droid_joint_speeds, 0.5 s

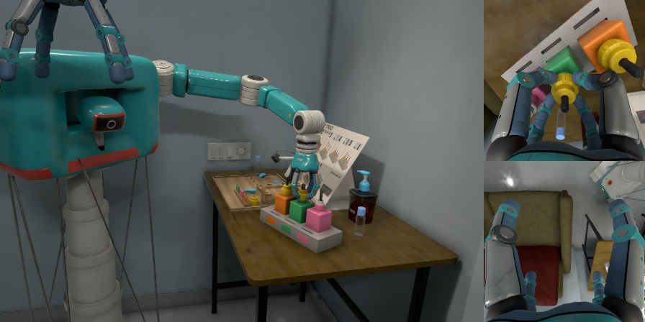R joints 110 63 -83 71 -68 106 123, 513 -319 1215, 0 0 -100, 0 100 0, 126, tips 0 -73 123, 72 0 123, 0 72 123, -72 0 123. L joints 70 57 -77 73 -90 76 -163, 545 351 874, 0 -1 -100, -97 23 0, 31, tips 0 22 122, 21 0 123, 0 -22 123, -23 0 122. Torso joints 459. Base. Camera 895 -562 1222, -51 82 -26, 84 53 3

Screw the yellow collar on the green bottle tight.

[0.00, 0.00, 0.00, 0.00, 0.00, 0.00, 0.00, 0.00, 0.000, 0.000, 0.000, 0.000, 0.000, 0.000, 0.000, 0.000, 0.000, 0.000, 0.000, 0.000, -0.01, 0.01, 0.02, 0.03, -0.03, 0.00, 2.00, 0.66, 0.000, 0.012, 0.002, 0.013, 0.000, 0.001, 0.000, -0.012, 0.001, -0.009, 0.000, 0.002, 0.000, 0.000, 0.000, 0.000]
